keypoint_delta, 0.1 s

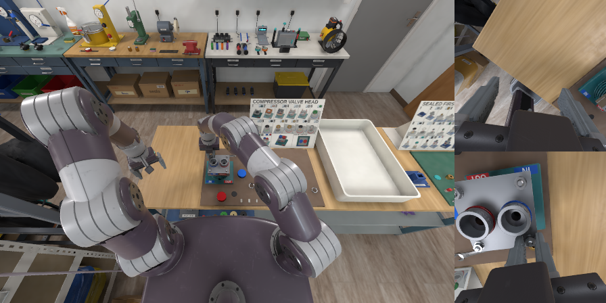R -83 729 486, 0 100 -1, -100 0 -3, 18. L -329 646 349, 0 100 1, 87 0 49, 94. Base. Head 0 55. Camera 861, 0 82 57, 100 0 0

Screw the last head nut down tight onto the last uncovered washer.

R500500499504500501495500501 L500500500 B500500500 E500500
